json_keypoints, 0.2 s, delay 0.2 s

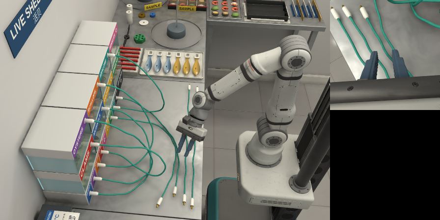R 425 138 69, 29 56 -77, 89 -46 -1, 24. Base. Camera 423 950 1181, 6 -68 -73, -99 -10 1
{"arm": {"points": [390.3, 70.1, 161.7, 405.4, 148.1, 69.1, 444.8, 127.5, 68.8]}, "base": [0.0, 0.0, 0.000]}

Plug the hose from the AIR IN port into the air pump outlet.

{"arm": {"points": [409.9, 168.4, 156.9, 414.0, 247.4, 64.0, 456.0, 232.8, 64.1]}, "base": [-0.1, 0.0, 0.000]}
